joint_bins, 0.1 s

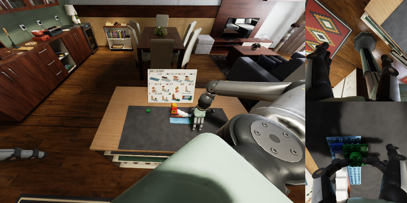R joints 92 98 -121 110 -62 -10 -47, 301 -535 55, 2 1 -100, -83 55 -1, 25, tips 0 -23 128, 23 80 145, 0 21 130, -23 79 145. L joints -10 135 41 137 -66 45 -102, 351 250 418, 0 -1 -100, 0 -100 1, 126, tips 0 76 145, 23 -74 147, 0 -74 147, -23 -74 147. Torso joints 817. Base. Head -33 48. Camera 119 -44 723, 56 -36 -74, -54 -84 0

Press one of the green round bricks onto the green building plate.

127 127 127 127 129 128 128 22 128 128 128 128 128 128 128 128 128 128 128 128 128 128 128 128 128 128 128 255 128 128 128 128 128 128 128 128 128 128 128 128 128 128 128 128 128 128
